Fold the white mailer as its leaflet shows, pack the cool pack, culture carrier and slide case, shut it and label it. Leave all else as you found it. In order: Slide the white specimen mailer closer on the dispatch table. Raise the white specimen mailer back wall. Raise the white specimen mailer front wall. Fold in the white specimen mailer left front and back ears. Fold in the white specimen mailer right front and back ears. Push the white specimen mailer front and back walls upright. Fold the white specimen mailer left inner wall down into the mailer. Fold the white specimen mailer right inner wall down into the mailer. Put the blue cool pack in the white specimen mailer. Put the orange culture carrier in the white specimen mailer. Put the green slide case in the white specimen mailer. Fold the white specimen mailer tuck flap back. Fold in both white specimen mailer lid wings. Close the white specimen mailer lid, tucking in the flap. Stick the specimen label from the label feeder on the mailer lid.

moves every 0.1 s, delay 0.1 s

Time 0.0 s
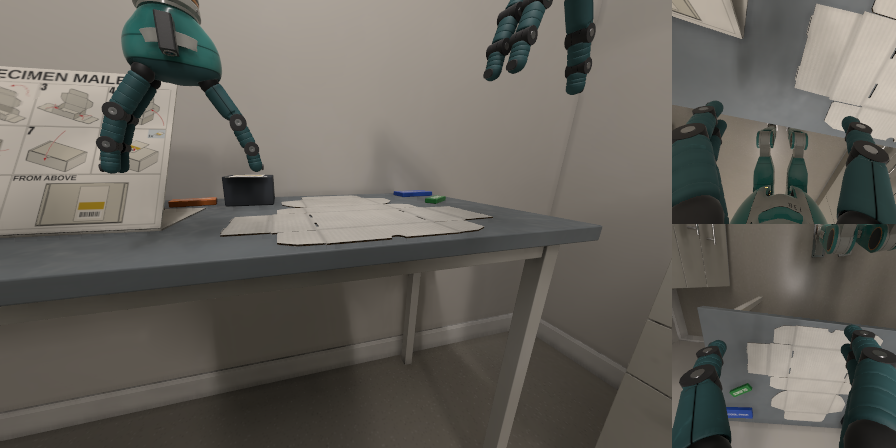C515 R563474325500600500409500459126t500425646i512574647m488574647e623444292 L457499322500600499591500541126t500575645i512426647m488426647e402451273 E476515

hold
R500498500 L500498500
R500494500e500498502 L500493500e501497500
R500488499e500493502 L500487500e501493500
R500482499e500487501 L500482500e502487499
R500477500500500500500e499484502 L500477500e503484499
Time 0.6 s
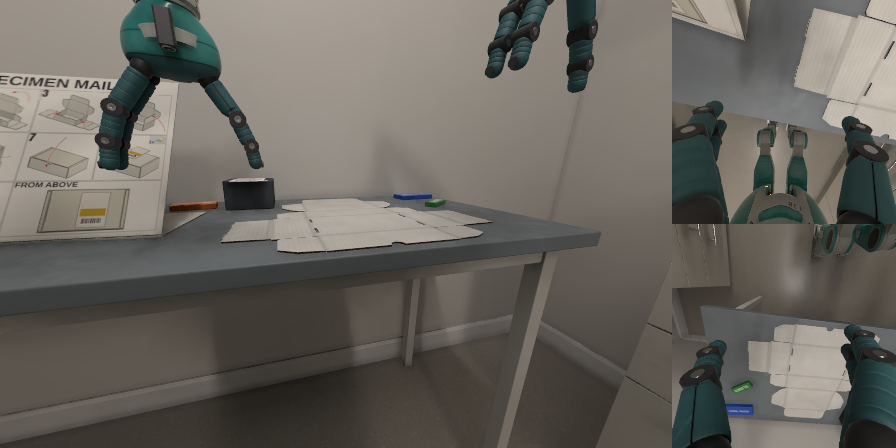C515 R563473325500600500409500459126t500425646i512574647m488574647e623446292 L457498322500600499591500541126t500575645i512426647m488426647e403453273 E476515

R500474500e498482502 L500474500501500500500e503481498
R500477500501500500500e499481500 L500477500e503481498
R500480500e500481499 L500480499e503482498
R500480500e500480498 L500479500e503480498
R500481500e500480498 L500480500e503480497
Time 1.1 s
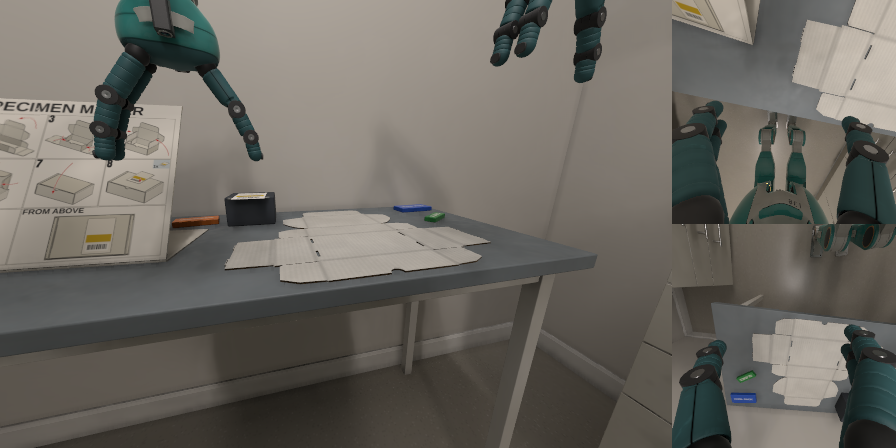C515 R563471324500600501409500459126t500425646i512574647m488574647e623446292 L457495321500600500591500541126t500575645i512426647m488426647e405453271 E476515

R500482499e500480497 L500482500e503482497
R500481499e501480497 L500482500501500501500e503482497
R500482500e501479496 L501481500e503481497
R500482500e501478496 L501481500e504480496
R500482500e501477495 L500482500e503480496
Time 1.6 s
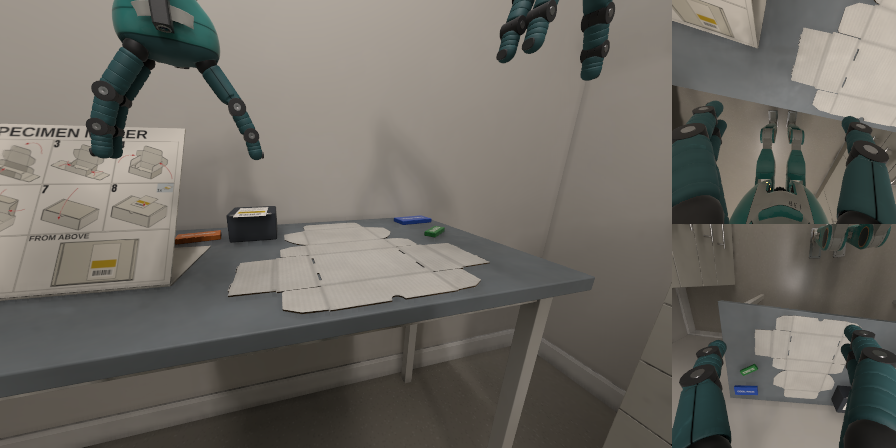C515 R564471323500600501409500459126t500425646i512574647m488574647e623445289 L458495320499600501591500541126t500575645i512426647m488426647e407453268 E476515

R500480500501500501500e501476494 L499481500e504479495
R500481499e501475493 L500480500e504478494
R500482499e501473493 L501481499e505478494
R500482500e500470492 L500482499e506478493
R500481500e500467490 L499482500e507477492
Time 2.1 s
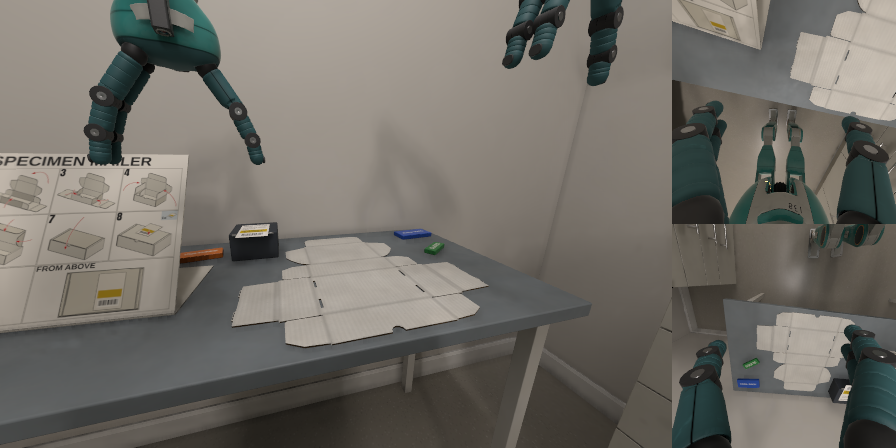C515 R565473321499600502409500460126t500425646i512574647m488574647e624444284 L459497318499600501591500541126t500575645i512426647m488426647e410454264 E476515

R499482500e499463488 L500483501e509477491
R499486501499500500500e497459485 L500488500e511479490
R499493502e496465487 L500495500499500499500e509486492
R500501502499500499500e496481493 L500502501498500499500
L500507501
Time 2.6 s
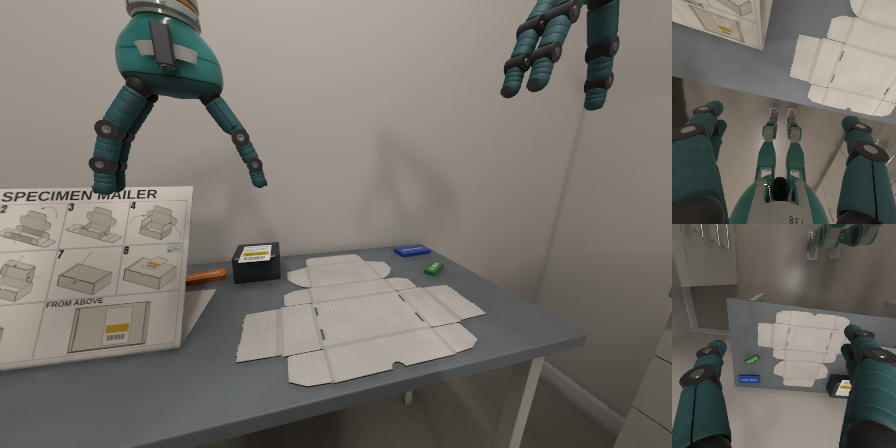C515 R565480320500600501409500459126t500425646i512574647m488574647e624439276 L459505317500600500591500541126t500575645i512426647m488426647e415457257 E476514

R500500501
R500497500500500500500
hold
E501501
E511515
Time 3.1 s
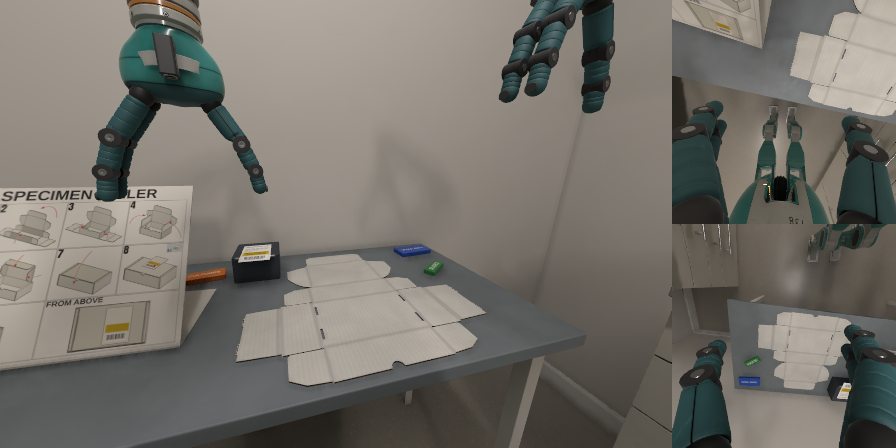C515 R565480320501600500409500459126t500425646i512574647m488574647e623437276 L459506317500600499591500541126t500575645i512426647m488426647e416457258 E476515

E533542
L500498500 E558574
E575596
E576598
E561578
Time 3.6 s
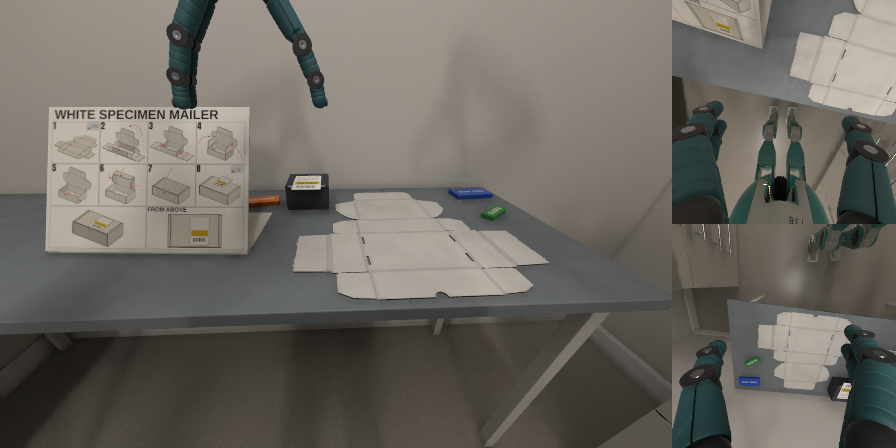C533 R586473303500600499401500483126t500425646i512574647m488574647e631430246 L482498326500600499598500518126t500575645i512426647m488426647e426450279 E490533

hold
hold
hold
hold
hold
